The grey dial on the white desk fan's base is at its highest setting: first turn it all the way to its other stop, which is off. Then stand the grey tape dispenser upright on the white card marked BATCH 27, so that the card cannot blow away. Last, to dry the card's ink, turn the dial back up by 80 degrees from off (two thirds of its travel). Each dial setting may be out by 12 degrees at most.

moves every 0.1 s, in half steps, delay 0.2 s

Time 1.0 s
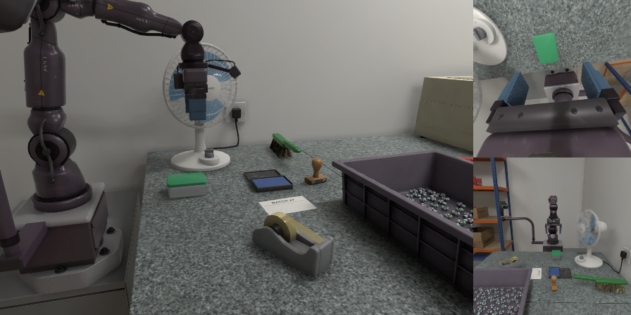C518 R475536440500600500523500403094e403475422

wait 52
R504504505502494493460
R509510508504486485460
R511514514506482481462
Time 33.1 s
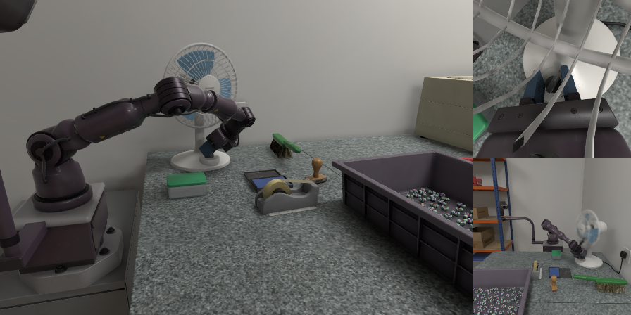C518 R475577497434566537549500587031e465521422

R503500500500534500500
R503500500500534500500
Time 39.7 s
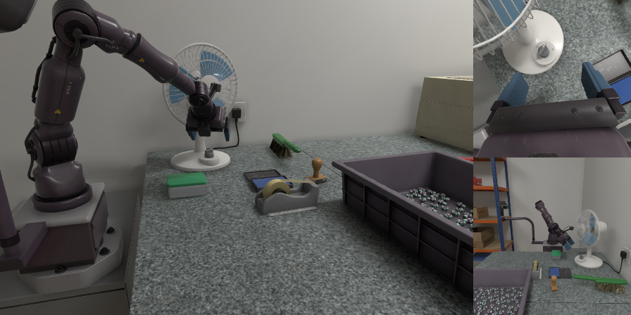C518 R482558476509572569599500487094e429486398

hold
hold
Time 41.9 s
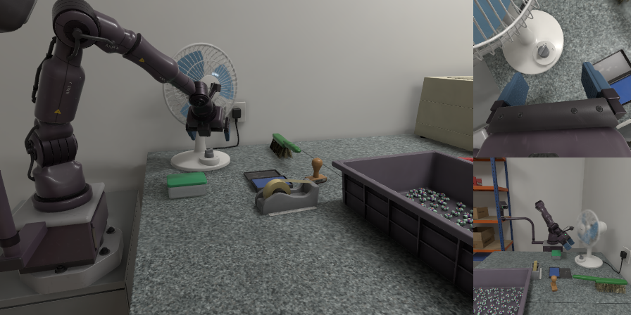C518 R482558476509572569599500487094e429486398

done
